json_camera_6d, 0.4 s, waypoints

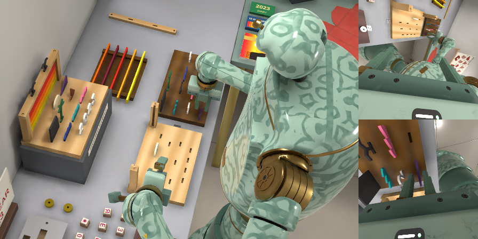R 78 -45 2036, -9 61 79, 97 23 -7, 22. L -54 161 1545, 13 -20 97, 22 -95 -23, 110. Base. Camera 1628, 9 -60 -80
{"right": {"position": [0.078, -0.045, 2.036], "rotation": [0.221, -0.762, 0.608, 0.971, 0.229, -0.067], "gripper": 0.022}, "left": {"position": [-0.054, 0.161, 1.545], "rotation": [-0.966, -0.247, 0.081, 0.224, -0.947, -0.229], "gripper": 0.110}, "base": [0.000, 0.000, 0.000]}

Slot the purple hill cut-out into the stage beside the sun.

{"right": {"position": [0.075, -0.031, 2.055], "rotation": [0.225, -0.767, 0.601, 0.970, 0.233, -0.065], "gripper": 0.022}, "left": {"position": [-0.054, 0.161, 1.545], "rotation": [-0.965, -0.248, 0.081, 0.224, -0.947, -0.229], "gripper": 0.110}, "base": [0.000, 0.000, 0.000]}
